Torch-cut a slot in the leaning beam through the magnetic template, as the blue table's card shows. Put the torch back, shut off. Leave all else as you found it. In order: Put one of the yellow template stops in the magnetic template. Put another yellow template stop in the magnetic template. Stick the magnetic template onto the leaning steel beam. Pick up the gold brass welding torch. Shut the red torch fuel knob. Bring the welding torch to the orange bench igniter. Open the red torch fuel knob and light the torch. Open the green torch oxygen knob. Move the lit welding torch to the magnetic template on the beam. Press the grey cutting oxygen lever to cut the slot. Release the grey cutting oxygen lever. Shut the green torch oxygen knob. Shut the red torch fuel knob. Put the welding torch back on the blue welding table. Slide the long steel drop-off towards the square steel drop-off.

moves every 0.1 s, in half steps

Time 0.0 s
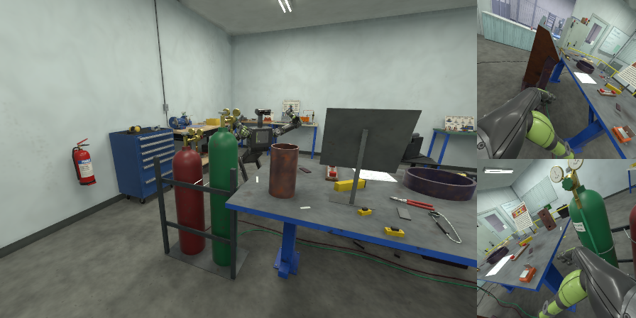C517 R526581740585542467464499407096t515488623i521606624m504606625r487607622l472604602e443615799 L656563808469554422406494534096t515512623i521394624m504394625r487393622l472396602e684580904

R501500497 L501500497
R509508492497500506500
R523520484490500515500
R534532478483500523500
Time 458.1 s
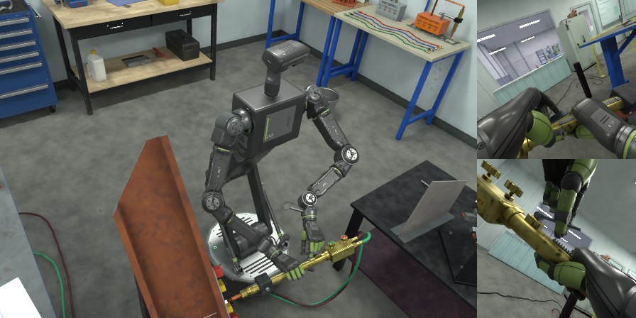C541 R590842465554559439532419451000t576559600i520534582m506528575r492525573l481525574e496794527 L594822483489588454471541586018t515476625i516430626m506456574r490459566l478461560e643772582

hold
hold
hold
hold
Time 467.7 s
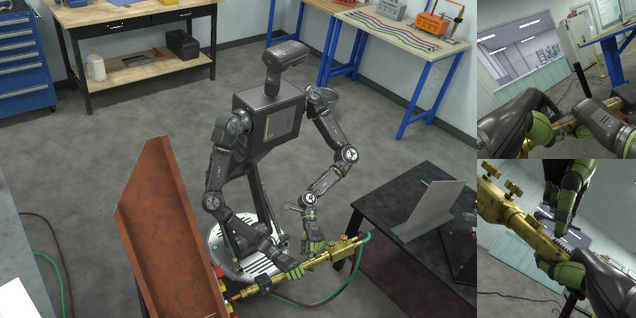C541 R590842465554559439532419451000t576559600i520534582m506528575r492525573l481525574e496794527 L594822483489588454471541586018t515476625i516430626m506456574r490459566l478461560e643772582

hold
hold
hold
hold
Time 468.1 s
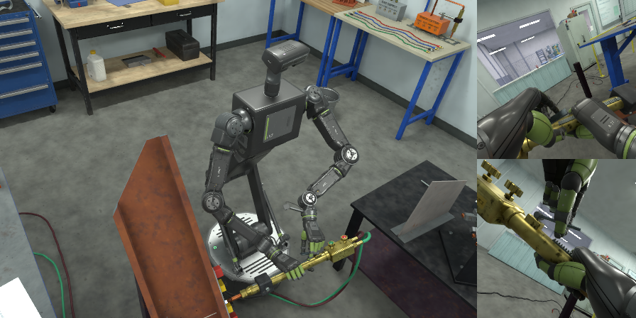C541 R590842465554559439532419451000t576559600i520534582m506528575r492525573l481525574e496794527 L594822483489588454471541586018t515476625i516430626m506456574r490459566l478461560e643772582

hold
hold
hold
hold
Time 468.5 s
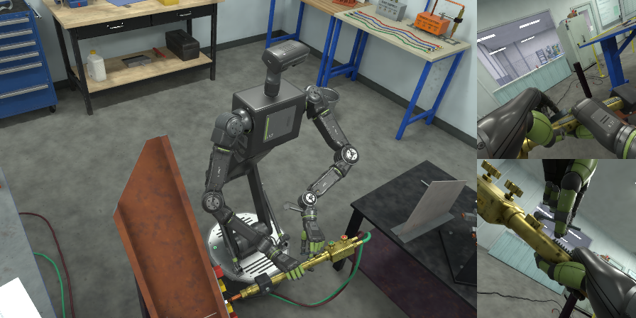C541 R590842465554559439532419451000t576559600i520534582m506528575r492525573l481525574e496794527 L594822483489588454471541586018t515476625i516430626m506456574r490459566l478461560e643772582

hold
hold
hold
hold
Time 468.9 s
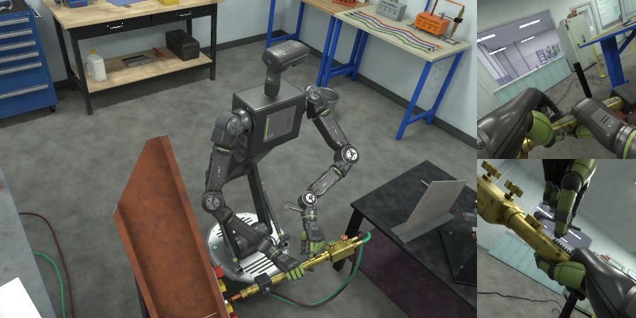C541 R590842465554559439532419451000t576559600i520534582m506528575r492525573l481525574e496794527 L594822483489588454471541586018t515476625i516430626m506456574r490459566l478461560e643772582

hold
hold
hold
hold
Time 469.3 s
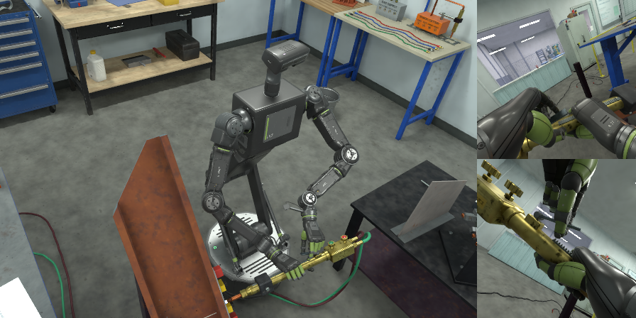C541 R590842465554559439532419451000t576559599i520534582m506528575r492525573l481525574e496794527 L594822483489588454471541586018t515476625i516430626m506456574r490459566l478461560e643772582

hold
hold
hold
hold
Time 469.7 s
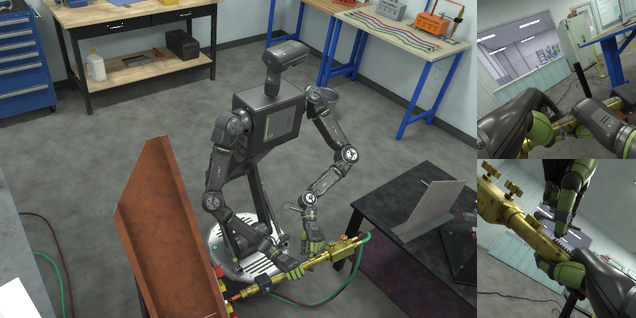C541 R590842465554559439532419451000t576559600i520534582m506528575r492525573l481525574e496794527 L594822483489588454471541586018t515476625i516430626m506456574r490459566l478461560e643772582

hold
hold
hold
hold
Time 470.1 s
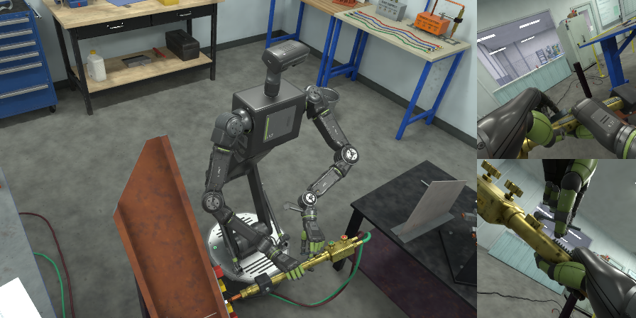C541 R590842465554559439532419451000t576559600i520534582m506528575r492525573l481525574e496794527 L594822483489588454471541586018t515476625i516430626m506456574r490459566l478461560e643772582

hold
hold
hold
hold
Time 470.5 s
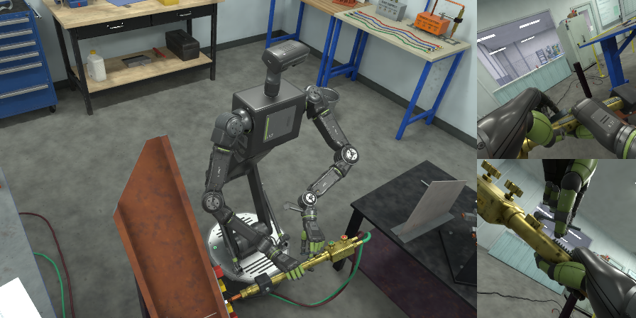C541 R590842465554559439532419451000t576559600i520534582m506528575r492525573l481525574e496794527 L594822483489588454471541586018t515476625i516430626m506456574r490459566l478461560e643772582

hold
hold
hold
hold
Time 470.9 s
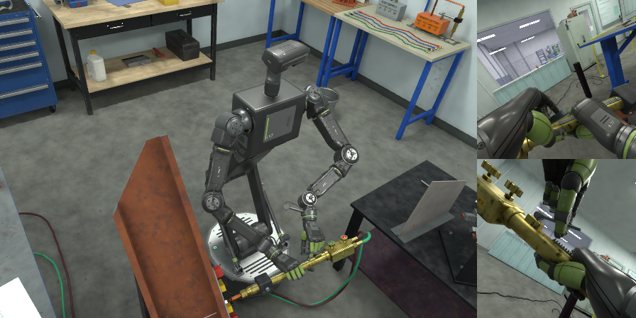C541 R590842465554559439532419451000t576559600i520534582m506528575r492525573l481525574e496794527 L594822483489588454471541586018t515476625i516430626m506456574r490459566l478461560e643772582

hold
hold
hold
hold
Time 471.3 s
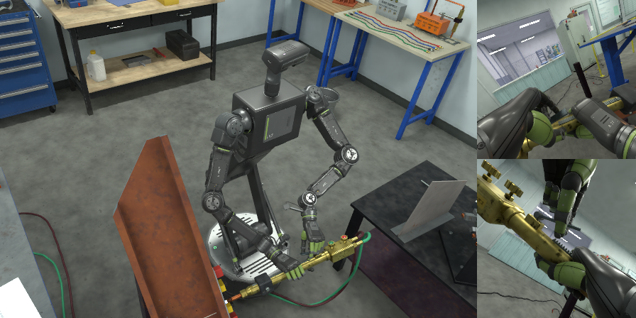C541 R590842465554559439532419451000t576559600i520534582m506528575r492525573l481525574e496794527 L594822483489588454471541586018t515476625i516430626m506456574r490459566l478461560e643772582

hold
hold
hold
hold
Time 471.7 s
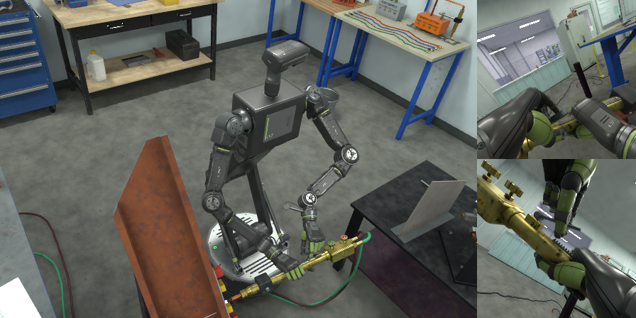C541 R590842465554559439532419451000t576559600i520534582m506528575r492525573l481525574e496794527 L594822483489588454471541586018t515476625i516430626m506456574r490459566l478461560e643772582

hold
hold
hold
hold
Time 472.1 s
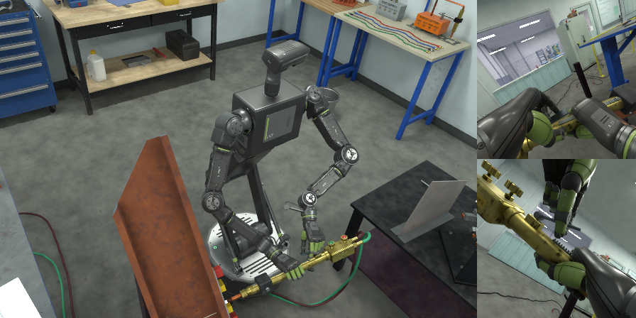C541 R590842465554559439532419451000t576559600i520534582m506528575r492525573l481525574e496794527 L594822483489588454471541586018t515476625i516430626m506456574r490459566l478461560e643772582

hold
hold
hold
hold
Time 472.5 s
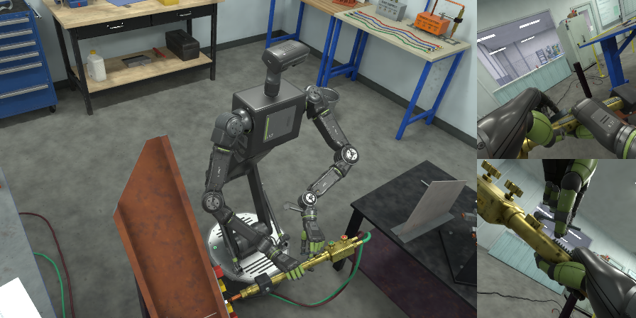C541 R590842465554559439532419451000t576559600i520534582m506528575r492525573l481525574e496794527 L594822483489588454471541586018t515476625i516430626m506456574r490459566l478461560e643772582

hold
hold
hold
hold
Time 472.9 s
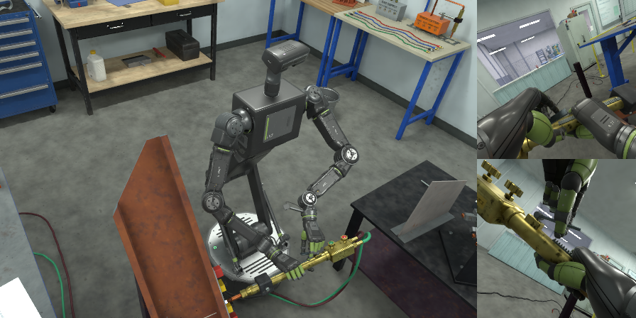C541 R590842465554559439532419451000t576559600i520534582m506528575r492525573l481525574e496794527 L594822483489588454471541586018t515476625i516430626m506456574r490459566l478461560e643772582

hold
hold
hold
hold
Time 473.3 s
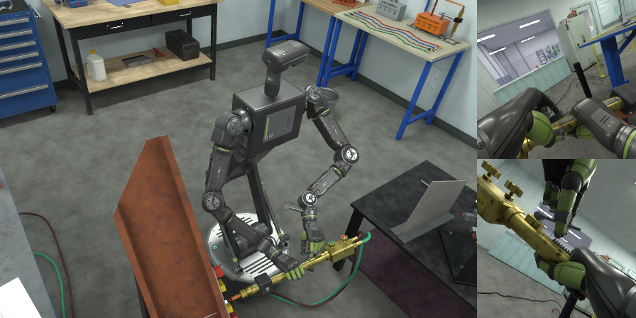C541 R590842465554559439532419451000t576559599i520534582m506528575r492525573l481525574e496794527 L594822483489588454471541586018t515476625i516430626m506456574r490459566l478461560e643772582

hold
hold
hold
hold
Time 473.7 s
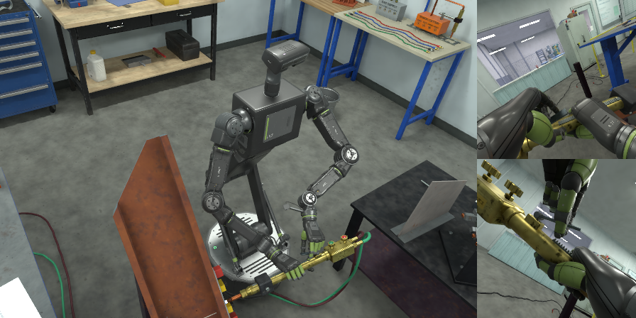C541 R590842465554559439532419451000t576559600i520534582m506528575r492525573l481525574e496794527 L594822483489588454471541586018t515476625i516430626m506456574r490459566l478461560e643772582

hold
hold
hold
hold
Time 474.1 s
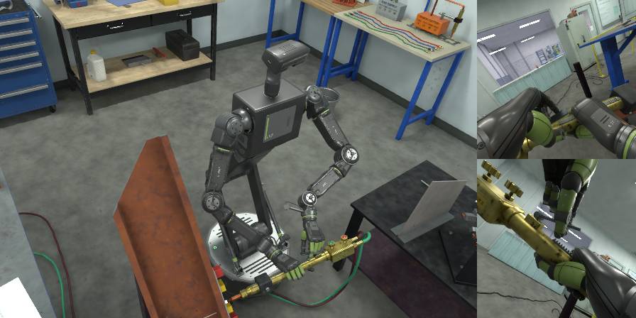C541 R590842465554559439532419451000t576559600i520534582m506528575r492525573l481525574e496794527 L594822483489588454471541586018t515476625i516430626m506456574r490459566l478461560e643772582

hold
hold
hold
hold
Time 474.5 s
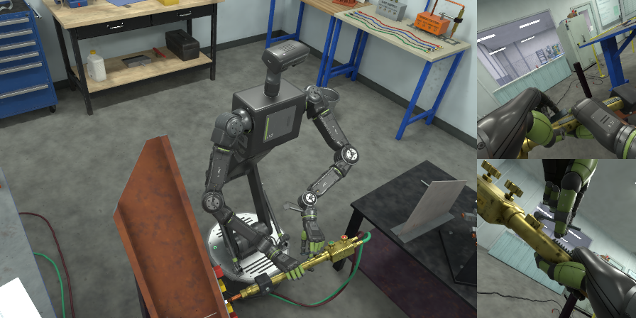C541 R590842465554559439532419451000t576559599i520534582m506528575r492525573l481525574e496794527 L594822483489588454471541586018t515476625i516430626m506456574r490459566l478461560e643772582

hold
Lt500494500i500505500
hold
Lt500494500i500505500
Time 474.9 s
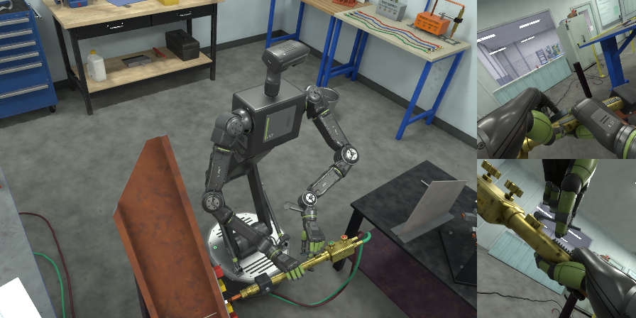C541 R590842465554559439532419451000t576559600i520534582m506528575r492525573l481525574e496794527 L594822483489588454471541586011t515471625i516434626m506456574r490459566l478461560e643772582

Lt500495500i500506500
Lt500495500i500505500
Lt500495500i500506500
Lt500495500i500506500
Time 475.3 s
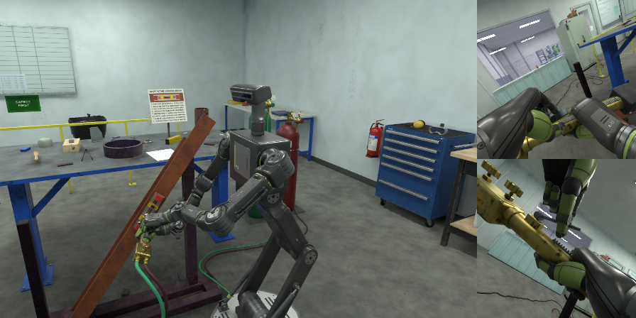C517 R379710580431559457446419476000t576559600i520534582m506528575r492525573l481525574e456661662 L396689573456588518590541514003t515466625i516440626m506456574r490459566l478461560e485639508

Lt500497499i500504499l500500499
Lt501490497i502510497m500500498r500500499l501500498
Lt500496499i501504499m500501500r500501500l501500500
Lt500491497i501509497m500500498r500500499l501500499
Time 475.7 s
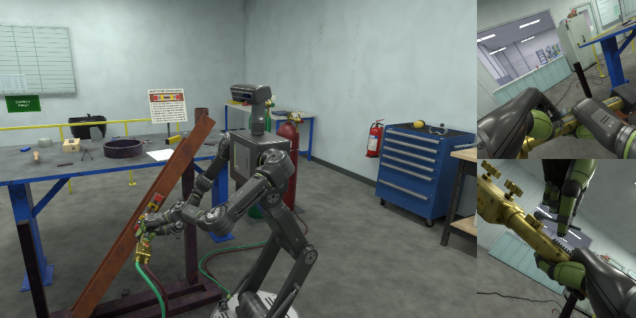C517 R379710580431558457446419476000t576559600i520534582m506528575r492525573l481525574e456661662 L396689573456588518590541514000t516461624i517445625m506457573r490460565l479461559e485639508

Lt501486495i502515494m500500497r500500497l500500497
Lt501484494i503518493m500500497l501500497
Lt502486495i503515494m500500497r500500497
Lt501487495m500500497r500500497l501499498
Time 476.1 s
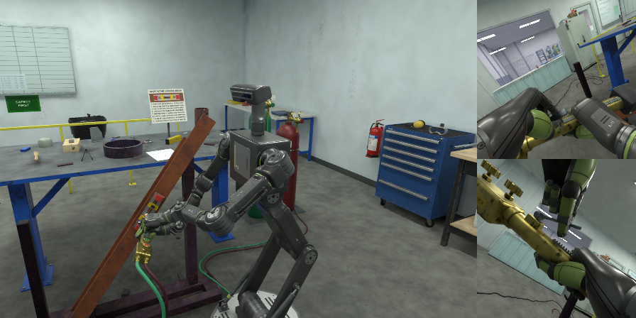C517 R379710580431558457446419477000t576559599i520534582m506528575r492525573l481525574e456661662 L396689573456588518590541514000t516459623i518447625m506456570r490460562l479461556e485639508

Lt501489496i502512495l500500498
L505494498t500491497i500510496m500500497r500500497l500500498
L508490496501502503500t501492498i500509497m501500497r500499497l500500498
L510484495t501493497i501507497l500499498
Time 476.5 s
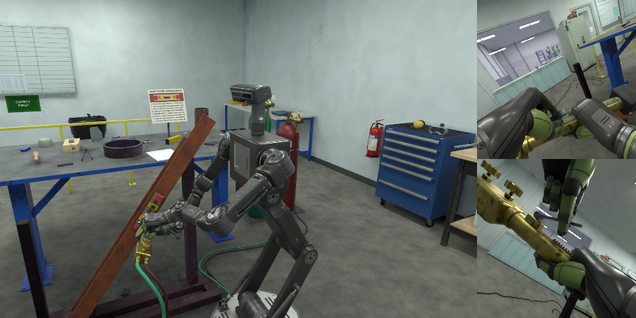C517 R379710580431558457446419476000t576559600i520534582m506528575r492525573l481525574e456661662 L396688573456588519590542514000t516459624i516447625m506456566r490459559l479460553e486639508

L515480494t501494498i501506498m500500497r500499498l500499498
L517474493t500496498i501505498
L516472491t500496499m500499498r499499499l500499499
L515474488i501506498
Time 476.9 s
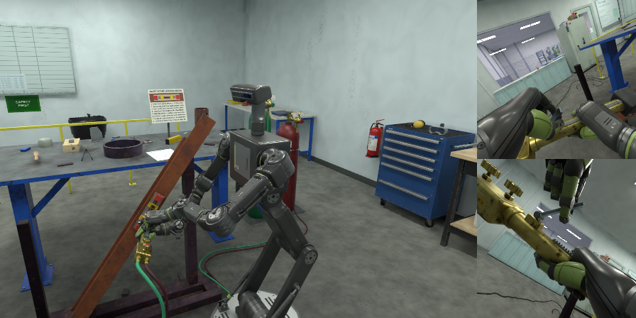C517 R379710580431558457446419477000t576559599i520534582m506528575r492525573l481525574e456661662 L399684571456588519590542514000t516460623i517447625m506455564r490458557l479459552e487638504

L515476486t500497499i500504499r499499499
L516476484t500499500i500501500m500500501r500499501l500500501e503482480
L515478482m500501503r500500502l500500502
L512486483i501502500l501501502
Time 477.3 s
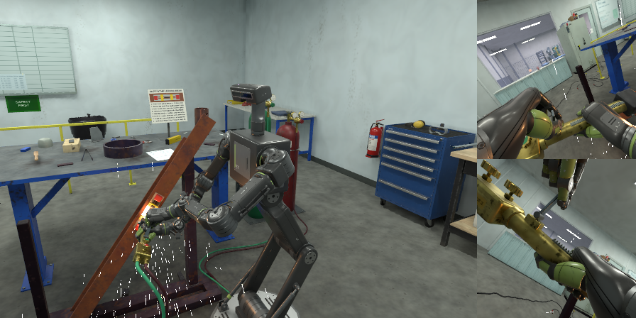C517 R379710580431558457446419476000t576559600i520534582m506528575r492525573l481526574e456661662 L401680568456588519590542514000t516460624i517446625m507456565r490458558l478459553e488635500

Lt499502501i499498501m499501509r500502507l501502506
R503490503494500492500
Lt499502501i499498500
Lt499501500r500500502l500500502
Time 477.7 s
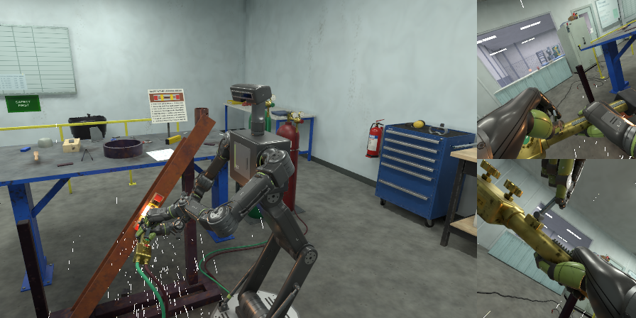C517 R379710580431559458446419476000t576559600i520534582m506528575r492525573l481525574e456661662 L401680567456588519590542514000t515462625i516443626m506457573r490460564l479461558e488635499

R506488500496500492500 Lm500500501r500500502
Lt500506500i499495499l500500501
Lt500518500i499481498
R504490501 Lt500518500i499481500
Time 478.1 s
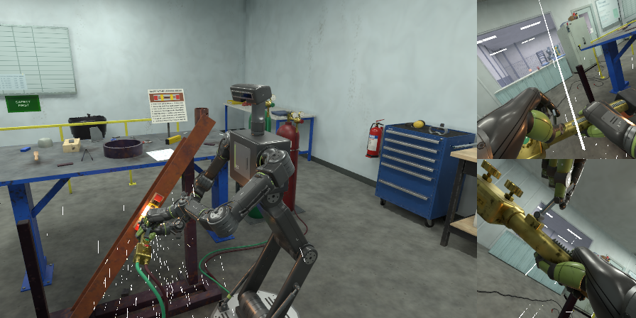C517 R379710580431559458446420475000t576559600i520534582m506528575r492525573l481525574e456661663 L402680567456588519590542514012t515472625i515433625m506456574r490460566l478461559e489635499

R504490501494500494500
Li500496501
hold
hold
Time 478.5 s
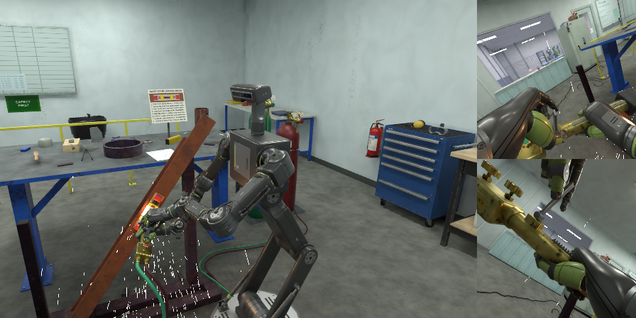C517 R379710580431559458446419476000t576559600i520534582m506528575r492525573l481525574e456661663 L401680567456588519590542514025t515481625i515425626m506457574r490460566l478461559e489635499

hold
hold
hold
hold
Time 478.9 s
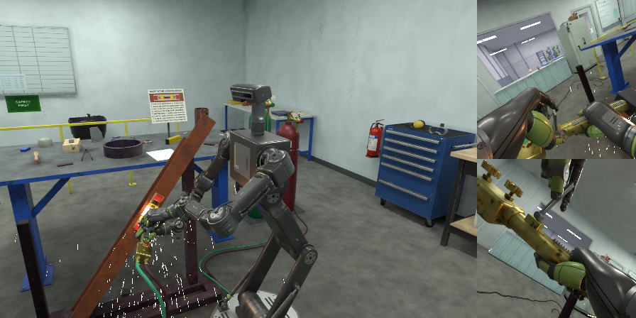C517 R379710580431559458446419476000t576559600i520534582m506528575r492525573l481525574e456661663 L402680567456588519590542514026t515481625i515425626m506457574r490460566l478461559e489635499

hold
hold
hold
hold
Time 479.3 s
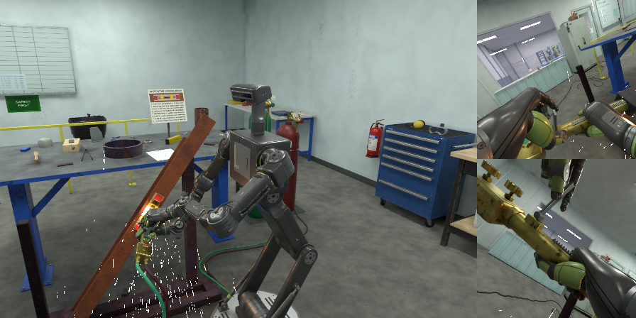C517 R379710580431559458446419476000t576559600i520534582m506528575r492525573l481525574e456661663 L402680567456588519590542514026t515481625i515425626m506457574r490460566l478461559e489635499

hold
hold
hold
hold
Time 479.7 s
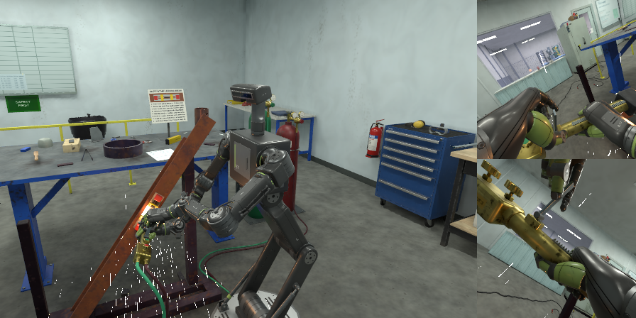C517 R379710580431559458446419476000t576559600i520534582m506528575r492525573l481525574e456661663 L402680567456588519590542514026t515481625i515425626m506457574r490460566l478461559e489635499

hold
hold
hold
hold
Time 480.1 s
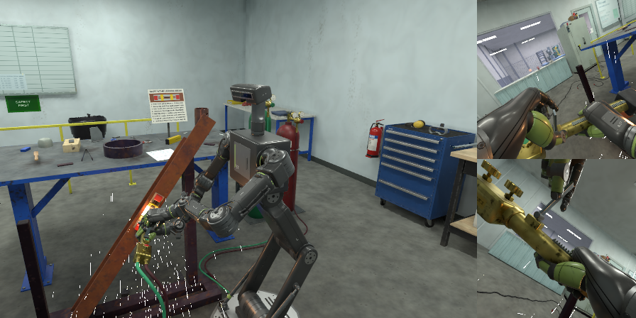C517 R379710580431559458446419476000t576559600i520534582m506528575r492525573l481525574e456661663 L402680567456588519590542514026t515481625i515425626m506457574r490460566l478461559e489635499

hold
hold
hold
hold
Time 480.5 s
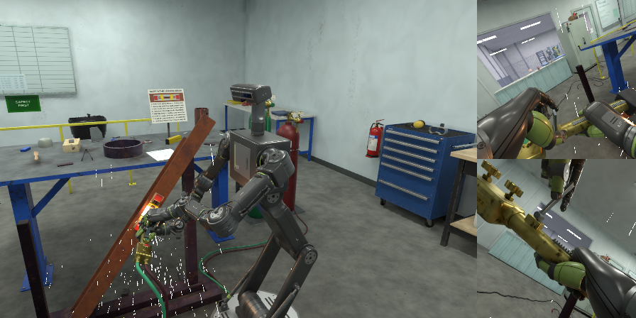C517 R379710580431559458446419476000t576559600i520534582m506528575r492525573l481525574e456661663 L402680567456588519590542514026t515481625i515425626m506457574r490460566l478461559e489635499

hold
hold
hold
hold
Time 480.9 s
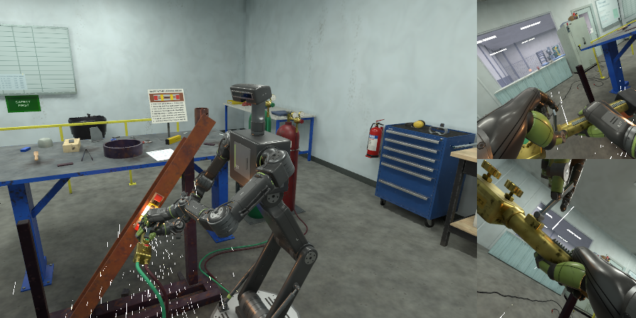C517 R379710580431559458446419476000t576559599i520534582m506528575r492525573l481525574e456661663 L402680567456588519590542514026t515481625i515425626m506457574r490460566l478461559e489635499

hold
hold
hold
hold
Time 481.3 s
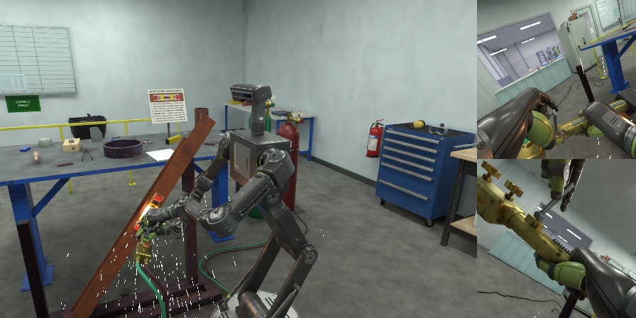C517 R379710580431559458446419476000t576559600i520534582m506528575r492525573l481525574e456661663 L402680567456588519590542514026t515481625i515425626m506457574r490460566l478461559e489635499

hold
hold
hold
hold
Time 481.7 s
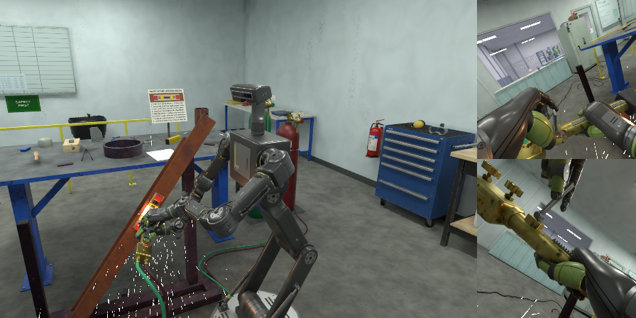C517 R379710580431559458446419476000t576559600i520534582m506528575r492525573l481525574e456661663 L402680567456588519590542514026t515481625i515425626m506457574r490460566l478461559e489635499

hold
hold
hold
hold
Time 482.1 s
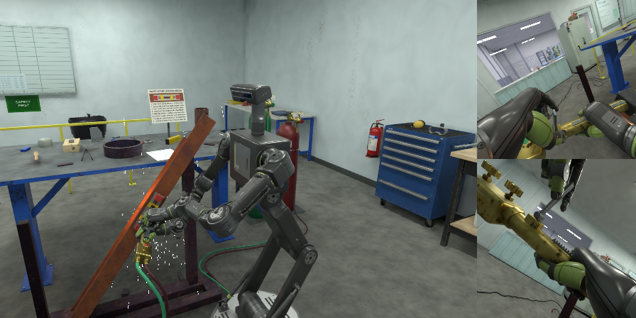C517 R379710580431559458446419476000t576559600i520534582m506528575r492525573l481525574e456661663 L402680567456588519590542514026t515481625i515425626m506457574r490460566l478461559e489635499

hold
hold
L504496499
hold
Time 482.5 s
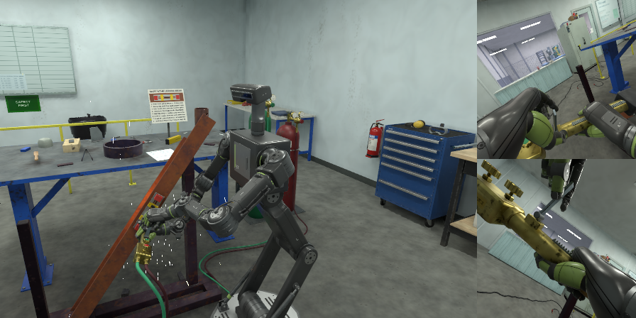C517 R379710580431559458446419476000t576559600i520534582m506528575r492525573l481525574e456661663 L402680567456588519590542514026t515481625i515425626m506457574r490460566l478461559e489635499

R506488502 L504494499
hold
L504494499
R504488499
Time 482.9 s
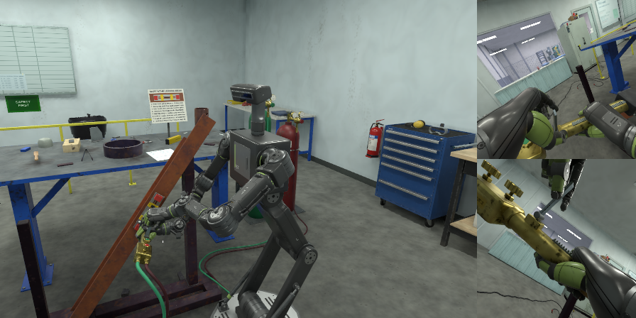C517 R379709580431559458446419476000t576559599i520534582m506528575r492525573l481525574e456661663 L402679567456588519590542514026t515481625i515425626m506457574r490460566l478461559e489634499

L504496499
R506488502 L506496500
R506488502
L504496499
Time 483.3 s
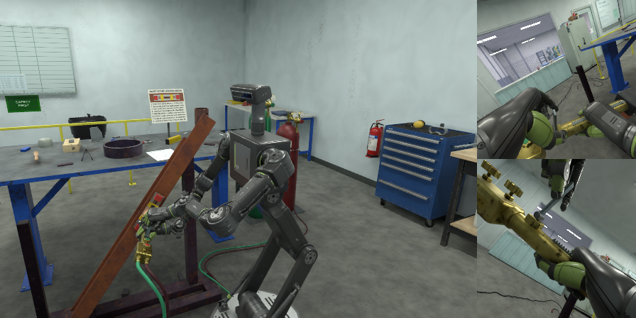C517 R380709580431559458446419476000t576559600i520534582m506528575r492525573l481525574e456661663 L402679568456588519590542514026t515481625i515425626m506457574r490460566l478461559e489635499

L504494499
R506488502
hold
L504496501
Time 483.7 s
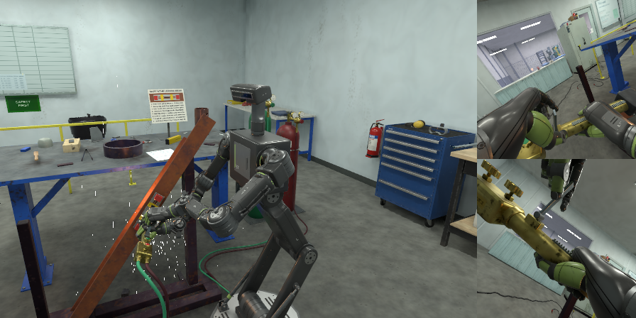C517 R380709580431559458446419476000t576559600i520534582m506528575r492525573l481525574e456661664 L402679568456588519590542514026t515481625i515425626m506457574r490460566l478461559e489634499

R506488502
L506494500
hold
hold
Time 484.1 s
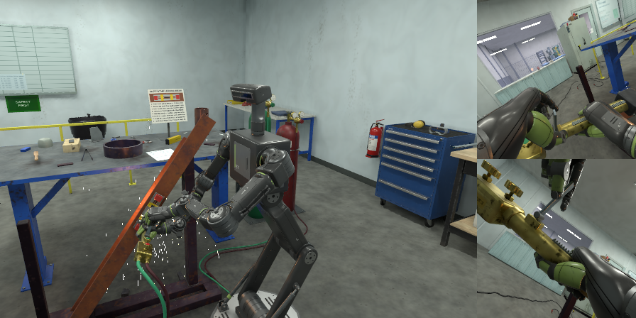C517 R380708581431559458446419476000t576559600i520534582m506528575r492525573l481525574e456661664 L402678568456588519590542514026t515481625i515425626m506457574r490460566l478461559e489634498

hold
R506488502 L504496501
L504494501
L506494500
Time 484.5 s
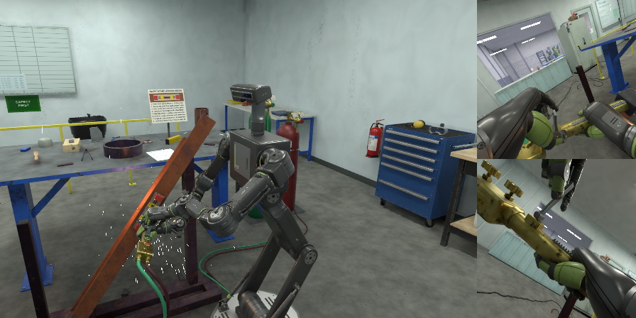C517 R380708581431559458446419476000t576559600i520534582m506528575r492525573l481525574e457661664 L402678568456588519590542514026t515481625i515425626m506457574r490460566l478461559e489634499

R506488500
L504496499
hold
R504488501 L504494499
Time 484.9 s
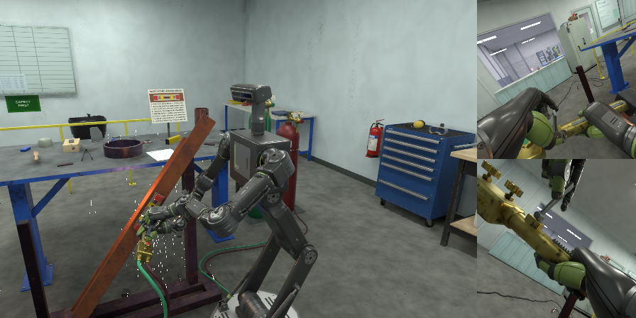C517 R380708581431559458446419476000t576559599i520534582m506528575r492525573l481525574e457661665 L403678568456588519590542514026t515481625i515425626m506457574r490460566l478461559e489634498

hold
R506488502 L504496499
L506496500
hold
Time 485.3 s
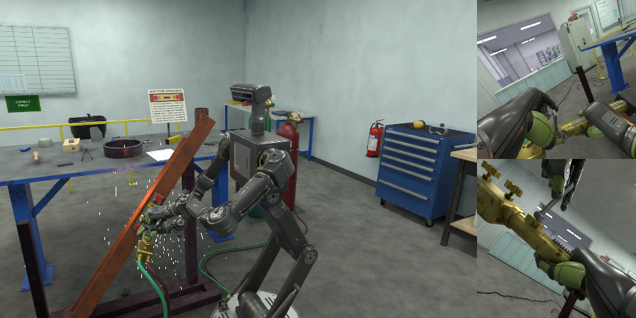C517 R381707581431559458446419476000t576559600i520534582m506528575r492525573l481525574e457661665 L403677568456588519590542514026t515481625i515425626m506457574r490460566l478461559e489634498

R504488501 L504496499
R506488502 L504496499
R506488500
R506488500 L504494499
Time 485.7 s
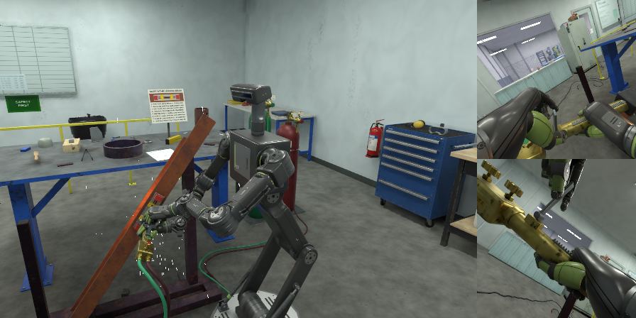C517 R381707581431559458446419476000t576559599i520534582m506528575r492525573l481525574e457661665 L403677568456588519590542514026t515481625i515425626m506457574r490460566l478461559e489634498

L504494499
R504488501
L504496499
R506488502
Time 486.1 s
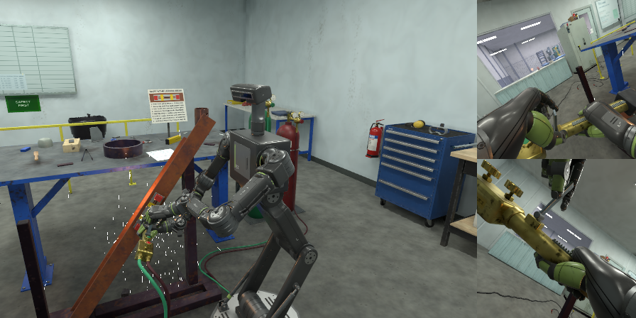C517 R381707581431559458446419476000t576559600i520534582m506528575r492525573l481525574e457661666 L403677568456588519590542514026t515481625i515425626m506457574r490460566l478461559e489634498

L506496500
R506488500 L506494500
hold
R504488501
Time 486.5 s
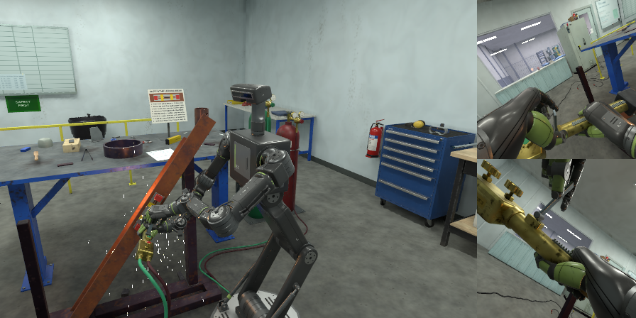C517 R381706581431559458446419476000t576559600i520534582m506528575r492525573l481525574e457661666 L404676568456588519590542514026t515481625i515425626m506457574r490460566l478461559e489634498

R504488501 L504496501
hold
hold
hold
